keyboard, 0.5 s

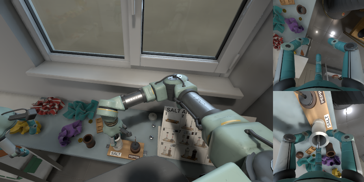R -108 623 296, 0 100 0, -87 1 -50, 45, tips 0 -29 146, 28 16 146, -26 15 146. L -347 371 157, 0 100 1, 70 0 -71, 60, tips 0 38 147, 33 -19 147, -33 -19 146. Base. Head -21 44. Camera 751, 0 70 72, 100 0 0

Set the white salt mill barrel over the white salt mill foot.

R> f12 s1 x15
